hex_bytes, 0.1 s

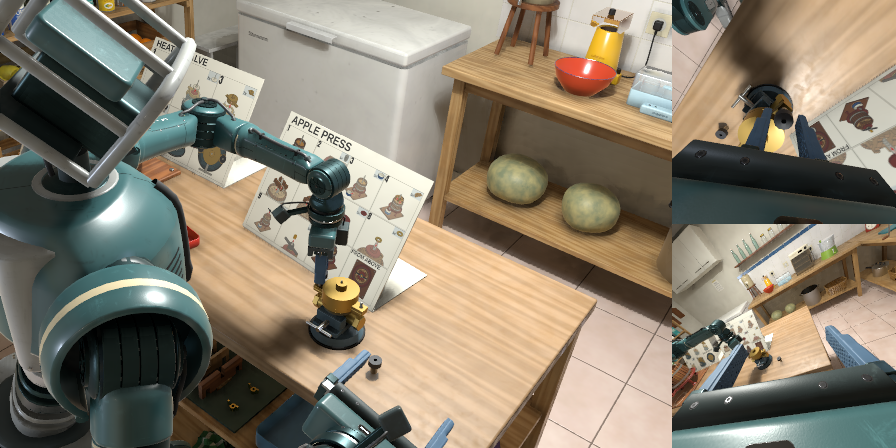R 120 592 544, 52 18 83, 78 28 -55, 110. L 34 824 1066, 0 100 0, 12 0 99, 34. Base. Camera 949, 4 55 83, 100 -8 0

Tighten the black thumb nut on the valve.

80080080080080080000080080080080180155EB0F800800800
